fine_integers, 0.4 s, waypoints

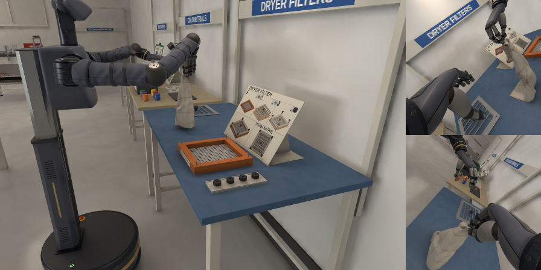R 593 27 1181, 2 19 -98, 9 98 19, 0, tips 14 41 125, 21 53 126, 2 46 125, -12 47 122, -28 49 109. L 511 269 1162, 39 -19 -90, -81 39 -44, 80, tips 15 1 124, 21 -94 125, 4 -94 125, -13 -94 121, -27 -94 107. Base. Camera 265 -1396 1388, 27 90 -36, 96 -28 0
59281,2718,118099,1437,31100,3040,0,1409,4108,12462,2132,5306,12626,247,4608,12511,-1241,4687,12189,-2766,4887,10943,51075,26935,116223,-15167,24144,-5547,8003,1512,98,12432,2089,-9402,12548,414,-9408,12517,-1286,-9449,12123,-2706,-9400,10739,0,0,0

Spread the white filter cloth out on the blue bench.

55596,1492,125746,-2301,31332,4064,48,1927,7361,10861,1927,3317,11721,463,3801,12048,-1245,4795,12197,-2754,4932,10934,51071,26917,116258,-15165,24140,-5544,7976,1535,88,12413,2090,-9386,12546,431,-9389,12498,-1290,-9454,12119,-2736,-9556,10718,0,1,2
